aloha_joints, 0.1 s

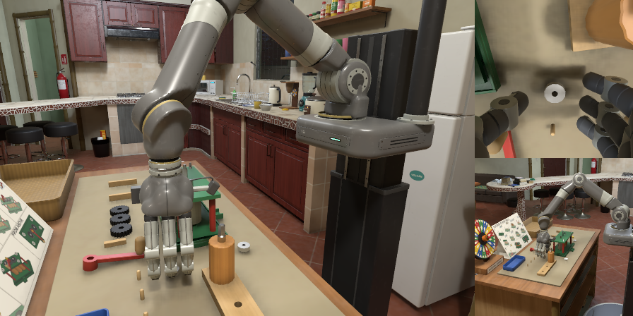R joints 9 50 27 98 -45 46 -51, 618 107 60, 0 0 -100, 26 97 0, 61, tips 0 -43 176, 30 42 178, 0 42 178, -30 42 178. Torso joints 854. Base. Camera 754 646 412, -46 -85 -26, -88 47 0
[0.166, 0.881, 0.472, 1.713, -0.792, 0.805, -0.897, 0.40, 0.000, -0.043, 0.176, 0.030, 0.042, 0.178, 0.000, 0.042, 0.178, -0.030, 0.042, 0.178, 0.854, 0.000, 0.000, 0.000]

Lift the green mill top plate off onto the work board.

[0.193, 0.794, 0.511, 1.721, -0.762, 0.896, -0.963, 0.72, 0.000, -0.072, 0.176, 0.030, 0.069, 0.178, 0.000, 0.070, 0.178, -0.030, 0.069, 0.178, 0.854, 0.000, 0.000, 0.000]
